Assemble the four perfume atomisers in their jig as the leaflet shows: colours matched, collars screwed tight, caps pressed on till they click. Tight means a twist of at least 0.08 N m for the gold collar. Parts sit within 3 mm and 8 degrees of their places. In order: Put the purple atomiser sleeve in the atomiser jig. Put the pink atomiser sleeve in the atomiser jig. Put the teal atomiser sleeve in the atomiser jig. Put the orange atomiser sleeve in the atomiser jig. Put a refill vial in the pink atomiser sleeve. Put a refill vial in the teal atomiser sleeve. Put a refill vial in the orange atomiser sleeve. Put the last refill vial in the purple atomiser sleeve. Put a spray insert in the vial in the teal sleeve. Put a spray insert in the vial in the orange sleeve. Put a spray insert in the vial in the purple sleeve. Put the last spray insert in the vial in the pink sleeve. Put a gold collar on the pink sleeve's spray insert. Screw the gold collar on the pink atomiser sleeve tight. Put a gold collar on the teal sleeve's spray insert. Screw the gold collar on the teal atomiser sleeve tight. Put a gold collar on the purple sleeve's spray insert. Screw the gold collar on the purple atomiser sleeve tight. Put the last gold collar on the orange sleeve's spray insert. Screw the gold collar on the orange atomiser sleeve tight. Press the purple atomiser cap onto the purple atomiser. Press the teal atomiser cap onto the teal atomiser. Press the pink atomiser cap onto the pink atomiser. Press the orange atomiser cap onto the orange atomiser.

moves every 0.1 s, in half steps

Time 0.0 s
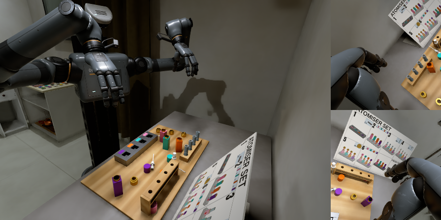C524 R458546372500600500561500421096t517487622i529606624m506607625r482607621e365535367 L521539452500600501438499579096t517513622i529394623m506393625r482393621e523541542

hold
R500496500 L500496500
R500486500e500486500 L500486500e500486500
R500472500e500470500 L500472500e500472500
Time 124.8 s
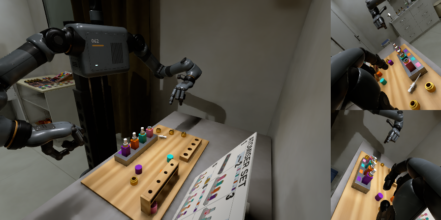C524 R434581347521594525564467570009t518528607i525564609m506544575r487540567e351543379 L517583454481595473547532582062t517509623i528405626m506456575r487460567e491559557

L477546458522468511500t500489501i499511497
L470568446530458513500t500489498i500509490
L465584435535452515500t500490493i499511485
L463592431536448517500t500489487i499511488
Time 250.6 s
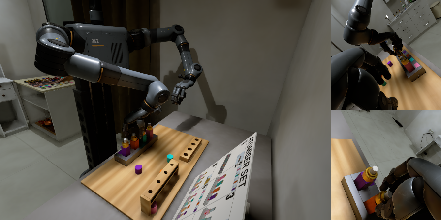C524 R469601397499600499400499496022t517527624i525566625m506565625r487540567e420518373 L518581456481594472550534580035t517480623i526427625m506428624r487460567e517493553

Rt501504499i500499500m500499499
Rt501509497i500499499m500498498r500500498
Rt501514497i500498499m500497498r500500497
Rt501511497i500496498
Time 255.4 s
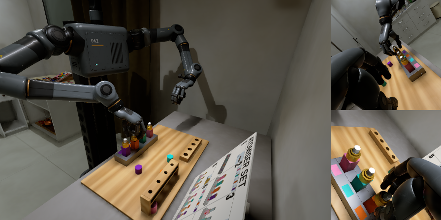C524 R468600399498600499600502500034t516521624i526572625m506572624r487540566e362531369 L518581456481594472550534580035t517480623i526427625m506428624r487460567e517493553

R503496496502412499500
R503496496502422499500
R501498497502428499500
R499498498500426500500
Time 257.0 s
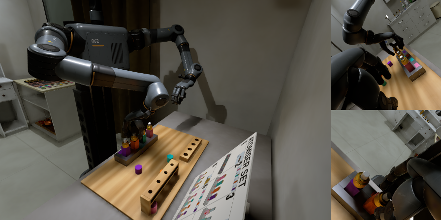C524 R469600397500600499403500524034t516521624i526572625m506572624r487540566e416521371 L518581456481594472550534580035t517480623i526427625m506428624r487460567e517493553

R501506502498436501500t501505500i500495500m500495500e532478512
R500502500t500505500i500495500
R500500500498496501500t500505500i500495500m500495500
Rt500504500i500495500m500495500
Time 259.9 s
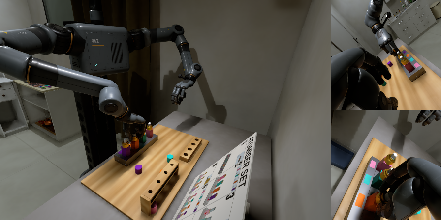C524 R468602398498600499572502570020t516528623i525565625m506565624r487542557e376513362 L518581457481594472550534580035t517480623i526427625m506428624r487460567e517493553

R497502504501570497500e438548516
R497502504499574498500e438574524
R499502503499580498500
R501502502499586498500
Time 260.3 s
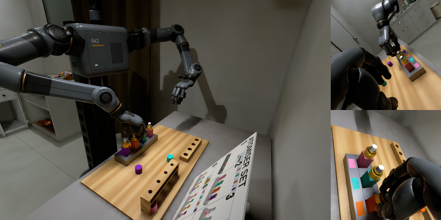C524 R468602399498600500598502520020t516528623i525565625m506565624r487542557e364526367 L518581456481594472550534580035t517480623i526427625m506428624r487460567e517493553

R501502502499596498500
R500502500497604499500
R500500500497606499500
R500500500497598499500t502507498i500496499m500497499r500501499
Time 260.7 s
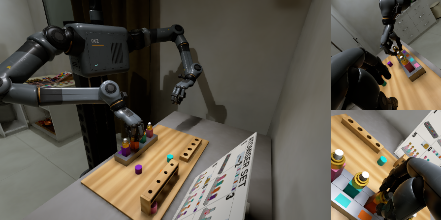C524 R469601399499600500590501456020t516528623i525565625m506565624r487542557e364547377 L518581456481594472550534580035t517480623i526427625m506428624r487460567e517493553

R501500502497562499500t501503500i500499500m500499500r500501500
Rt500499500i500501500m500501500r500499500
R498500501498504501500i500501500r500499501
Rt500498500i500502500m500502500
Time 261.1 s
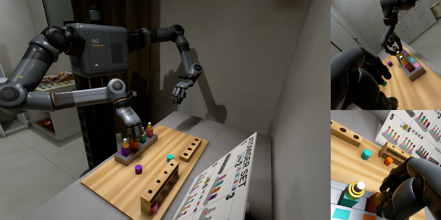C524 R469601399500600500567500426023t516526624i525566625m506566624r487542557e369555381 L518581456481594472550534580035t517480623i526427625m506428624r487460567e517493553

R500500500t500498500i500502500m500503500
Rt500495500i501506500m500505500r500500501
Rt500496500r500499505
Ri500503500m500503500r500498506
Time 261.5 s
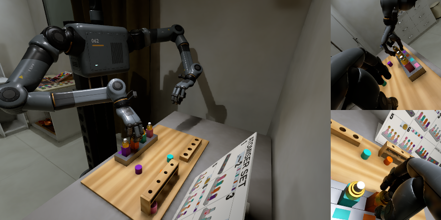C524 R469601399499600499567500426032t516523623i526571625m506571624r487541559e369555382 L518581456481594472550534580035t517480623i526427625m506428624r487460567e517493553

Rr500499506
R500498500500492500500r500500504e497488490
R500496500500454500500r500500503e475454470
R500492500500416500500t501500500
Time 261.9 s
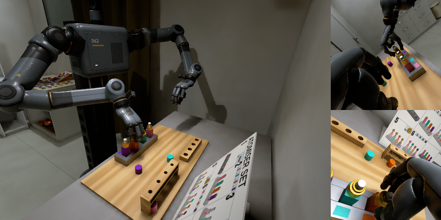C524 R469601399499600499577500436034t516522623i526572625m506572624r487540566e367551379 L519581457481594472550534580035t517480623i526427625m506428624r487460567e517493553

R497490499500398500500
R497492499502394499500e480392451
R499494498502400499500
R501496497502408499500
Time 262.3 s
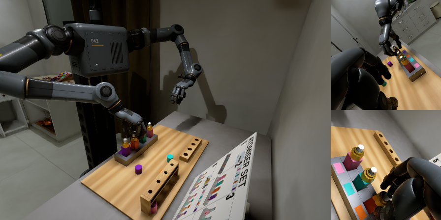C524 R468600399498600499600502498034t517522623i526572625m506572624r487540566e362530369 L518580456481594472550534580035t517480623i526427625m506428624r487460567e517493553

R501498497502414499500
R501498497502420499500
R501498497500424500500
R501498497501420502500
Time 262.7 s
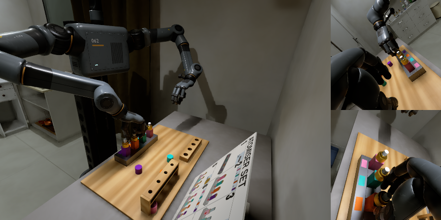C524 R468600398499600498577502564034t517522623i526572625m506572624r487540566e372516363 L518581456481594472550534580035t517480623i526427625m506428624r487460567e517493553

R501496502501414502500
R502496504503408501500
R501498502503400501500
R501498502501396502500
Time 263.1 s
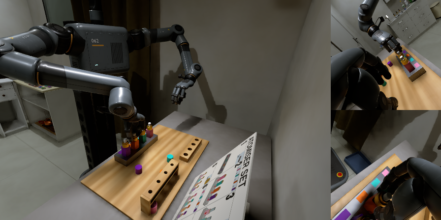C524 R468600398499600499519501598034t517522623i526572625m506572624r487540566e386519363 L518581456481594472550534580035t517480623i526427625m506428624r487460567e517493553

R501498502499392503500
R503498501499394503500e593508520
R503498501501392502500
R501500502498394501500
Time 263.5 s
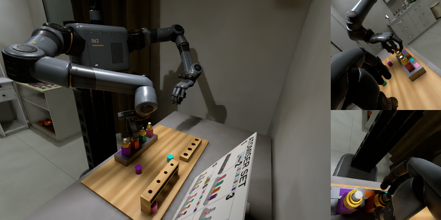C524 R468600397499600499443500582034t517522623i526572625m506572624r487540566e405522367 L518581456481594472550534580035t517480623i526427625m506428624r487460567e517493553

R501504502498394501500e569498526
R500506500498392501500
R501506502498392501500e551486522
R502506504498414501500t500505500i499494500m500495500e544470517
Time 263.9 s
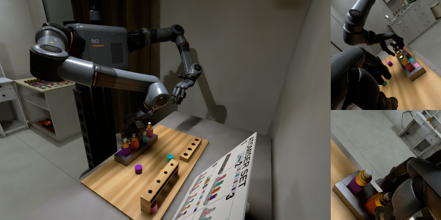C524 R469601397500600499401500516034t517522623i526572625m506572624r487540566e417521372 L518581456481594472550534580035t517480623i526427625m506428624r487460567e517493553

R501504502498456501500
R499502498i499494500m500495500
R499500498500498500500t500504500i499494500m500495500
Ri500498499m500495500
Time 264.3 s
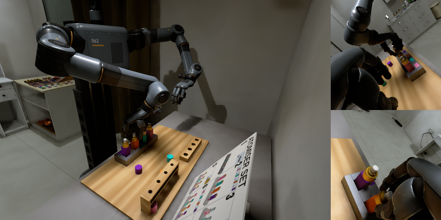C524 R469601397499600499400499496023t517526624i525566625m506566624r487540566e420518373 L518581456481594472550534580035t517480623i526427625m506428624r487460567e517493553

R500500500t500499500m500495500
Rt500502499i500496499m500500499
Rt500507498i499494499m500499499r500500499
Rt501510498m500499499r500500497
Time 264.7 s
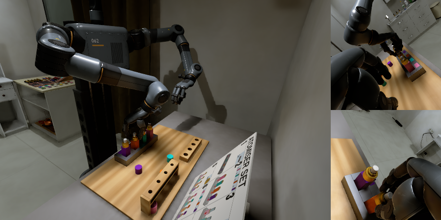C524 R469601397499600499400499496022t517526623i525564625m506564624r487540566e420518373 L518581456481594472550534580035t517480623i526427625m506428624r487460567e517493553

Rt501509498m500498499
Rm500497499r500500497
Rr500500497
Ri500494499r500500497
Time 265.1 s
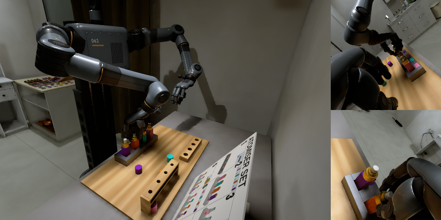C524 R469601397499600499400499496021t516527623i525564625m506564624r487540562e420518373 L518581456481594472550534580035t517480623i526427625m506428624r487460567e517493553

Rr500500497
Rr500500497
R500500500500520500500
R498500501500560500500t502506499i500495498r500501498
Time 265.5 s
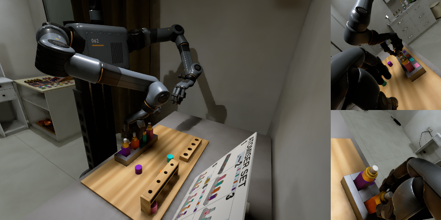C524 R469601397499600499400499502021t516527623i525564625m506564624r487540559e420519373 L518581456481594472550534580035t517480623i526427625m506428624r487460567e517493553

R499502498500590500500m500498499e472508486
R499502498500600500500i500495499r500502500
R499500498502602499500t501506499e445502475
R497500499502604499500
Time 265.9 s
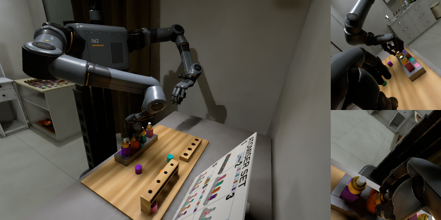C524 R468602397499600498426500568021t517527623i525564625m506564624r487542558e411520369 L518581456481594472550534580035t517480623i526427625m506428624r487460567e517493553

R500500500500602500500
R500500500502604499500i500496499e423490476
R500502500501604497500r500500501
R500502500501602497500i500499500m500496499
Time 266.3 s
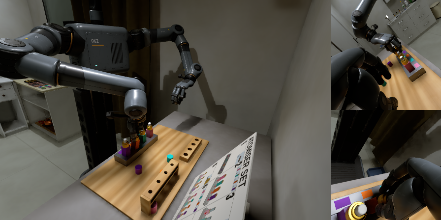C524 R468602398498600499496501600020t517527623i525561624m506566624r487542558e394518364 L518581456481594472550534580035t517480623i526427625m506428624r487460567e517493553

R499502498501598497500m500496499
R501500497499594498500e433466493
R503500496499590498500
R504500495499580498500t500502500i500501500e451486502
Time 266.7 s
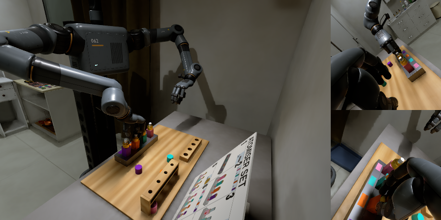C524 R468602398498600499563502578017t518530623i525560624m506567625r487542559e379512362 L518580457481594472550534580035t517480623i526427625m506428624r487460567e517493553

R503502496501570497500i500501500m500494499e445518507
R502502499501568497500t499503499e435552515
R498500501501568497500
R498500501499566498500t501505499r500499500
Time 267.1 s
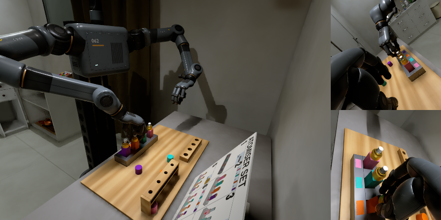C524 R468602399499600500593501536020t517528623i525561624m506568626r487542559e367520365 L518581456481594472550534580035t517480623i526427625m506428624r487460567e517493553

R497502499500564500500i500498499m500494498
R499502498500566500500
R499502498498566501500 L499500498
R499502498497566499500i500499500
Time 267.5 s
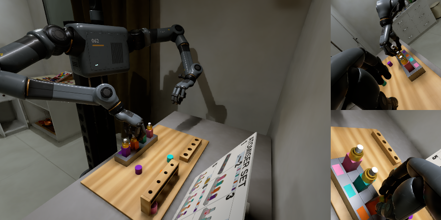C524 R469601399499600500599501488018t517529623i525559624m506567626r487541559e362534370 L518581456481594472550534580035t517480623i526427625m506428624r487460567e517493553

R499502498497566499500
R497502499500558500500t500503499
R496502497498534501500
R495502498499512503500
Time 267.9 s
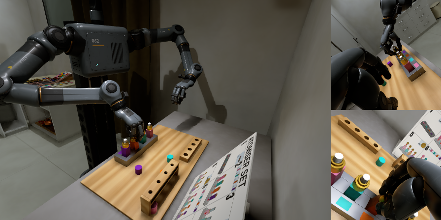C524 R469601399500600500587499451017t517530623i525559624m506568626r487541559e364545375 L518581456481594472550534580035t517480623i526427625m506428624r487460567e517493553

hold
hold
Rt500505499m500493498r500500501
R497504499498502501500t500510498i500497499m500491497
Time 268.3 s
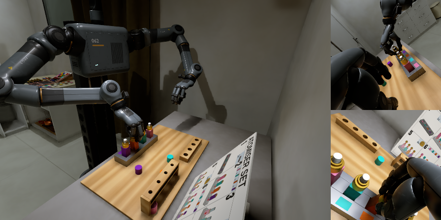C524 R469601399500600500587500450018t518529623i525559624m506567626r487541559e364545375 L518581456481594472550534580035t517480623i526427625m506428624r487460567e517493553

R498504496498514501500t500514496i500495498m500489496r500501499 L500500500
R499502494501526502500r500501498
R498502492501530502500i500495499m500489496
R497502495499530503500r500501498
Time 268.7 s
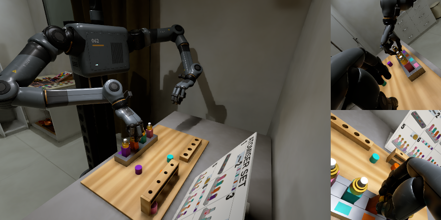C524 R469601399501600500578500437015t517531623i524557623m506567625r487542558e366550378 L518581457481594472550534580035t517480623i526427625m506428624r487460567e517493553

R497502495499520503500t501513496i500497499
Rt502514496m500488496
L497498499
hold
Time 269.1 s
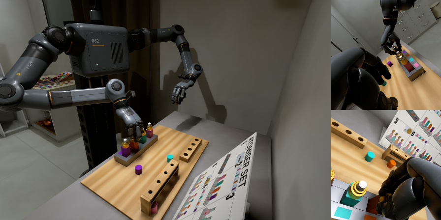C524 R470601399500600500572500431014t517531623i524556623m506567625r486543557e368552379 L518581457481594472550534580035t517480623i526427625m506428624r487460567e517493553

Rt501511497i500499500m500491497
Rt500504499m500497499
Rt500499500i500501500m500501500
Rt500499500i500501500m500501500
Rt500499500i500502500m500502500
R495502496t500498500i500503500m500502500
Rt500494500i501509501m500505500r500499502
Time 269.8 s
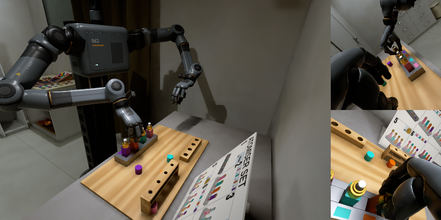C524 R469601398500600500572500430021t517527623i525559623m506570626r486543557e368552379 L518581457481594472550534580035t517480623i526427625m506428624r487460567e517493553

Rt500491500i501515501m500504499r500499505
Rt500491500i501515501r500499505
Rt500497500i501508500r500499505
Ri500501500r500499505
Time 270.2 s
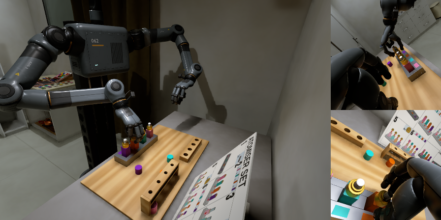C524 R469601398500600500572500430038t517519623i526574624m506573625r487541563e368552379 L518581456481594472550534580035t517480623i526427625m506428624r487460567e517493553

Rt500502500r500499504
R500496500r500499503
R500478500
R500458500
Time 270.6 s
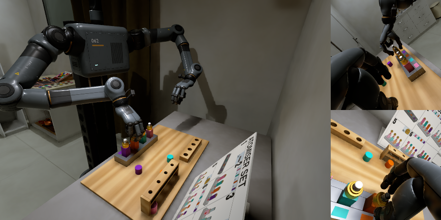C524 R469598398500600500572500430036t517521623i526573624m506573625r487540567e368551379 L518581456481594472550534580035t517480623i526427625m506428624r487460567e517493553

R503446496
R503444489t500499501i500501501m500501500e509480484
R508466473500504500500e508480485
R515496453500508500500t500499500i500501500
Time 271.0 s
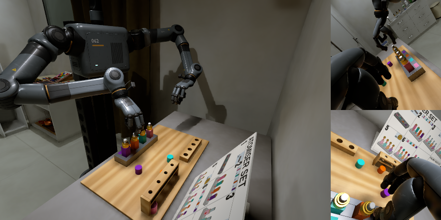C524 R470589394500600500570500429038t517520624i526574625m506574625r487540567e369548376 L518581457481594472550534580035t517480623i526427625m506428624r487460567e517493553

R521530434500510500500
R523558421500510500500
R524572419500510500500
R523574426499510498500
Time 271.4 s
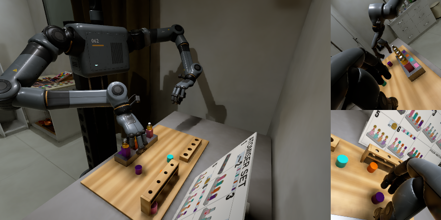C524 R475602377499600500565501424038t517520623i526574625m506574625r487540567e370548376 L518581456481594472550534580035t517480623i526427625m506428624r487460567e517493553

R518562445499508498500
R511546462e511506503
R506524481499502498500e506500499
R502508495
